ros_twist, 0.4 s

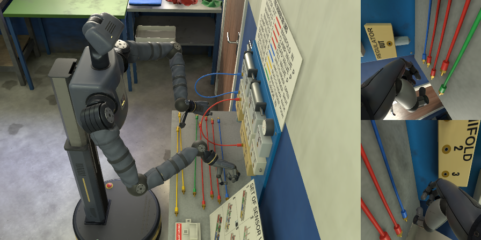R 612 -217 874, 26 -63 -73, 95 32 6, 10, tips 17 29 106, 18 65 108, 6 43 74, -10 41 66, -22 39 59. L 488 265 875, 4 74 -67, -99 12 8, 10, tips 18 -29 106, 18 -65 108, 7 -43 74, -10 -40 66, -21 -39 59. Base. Camera 407 -1213 2197, -2 73 -68, 100 4 1

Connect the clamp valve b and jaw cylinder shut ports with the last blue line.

right_twist: {linear: {x: -0.014, y: -0.076, z: -0.036}, angular: {x: 0.00, y: 0.11, z: -0.54}}
right_gripper: {position: 0.010}
right_thumb: {thumb_x: 0.000, thumb_y: 0.000, thumb_z: 0.000}
right_index: {index_x: 0.000, index_y: 0.000, index_z: 0.000}
right_middle: {middle_x: 0.000, middle_y: 0.000, middle_z: 0.000}
right_ring: {ring_x: 0.000, ring_y: 0.000, ring_z: 0.000}
right_little: {little_x: 0.000, little_y: 0.000, little_z: 0.000}
left_twist: {linear: {x: 0.185, y: -0.012, z: -0.043}, angular: {x: -0.20, y: -0.15, z: 0.37}}
left_gripper: {position: 0.010}
left_thumb: {thumb_x: 0.000, thumb_y: 0.000, thumb_z: 0.000}
left_index: {index_x: 0.000, index_y: 0.000, index_z: 0.000}
left_middle: {middle_x: 0.000, middle_y: 0.000, middle_z: 0.000}
left_ring: {ring_x: 0.000, ring_y: 0.000, ring_z: 0.000}
left_little: {little_x: 0.000, little_y: 0.000, little_z: 0.000}
cmd_vel: {linear: {x: 0.000, y: 0.000}, angular: {z: 0.000}}
